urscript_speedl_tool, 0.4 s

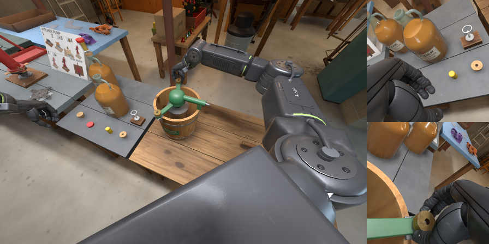R -25 423 551, 0 100 0, -78 0 63, 23, tips 13 21 104, 20 57 105, 5 57 105, -8 34 48, -18 34 43. L -491 379 253, 3 97 -23, 1 -23 -97, 23, tips 13 -21 105, 18 -56 106, 4 -57 106, -11 -57 103, -23 -59 92. Base. Camera 692, 0 83 56, 100 0 0

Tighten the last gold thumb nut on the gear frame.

speedl(in_tool([-0.001, 0.001, 0.000, 0.00, 0.00, 0.30]), a=5) # right
rq_move(228) # right
set_thumb([0.000, 0.000, 0.000]) # right
set_index([0.000, 0.000, 0.000]) # right
set_middle([0.000, 0.000, 0.000]) # right
set_ring([0.000, 0.003, -0.003]) # right
set_little([-0.001, 0.004, -0.001]) # right
speedl(in_tool([0.000, 0.000, 0.000, 0.00, 0.00, 0.00]), a=5) # left
rq_move(183) # left
set_thumb([0.000, 0.000, 0.000]) # left
set_index([0.000, 0.000, 0.000]) # left
set_middle([0.000, 0.000, 0.000]) # left
set_ring([0.000, 0.000, 0.000]) # left
set_little([0.000, 0.000, 0.000]) # left
set_base([0.000, 0.000, 0.000])
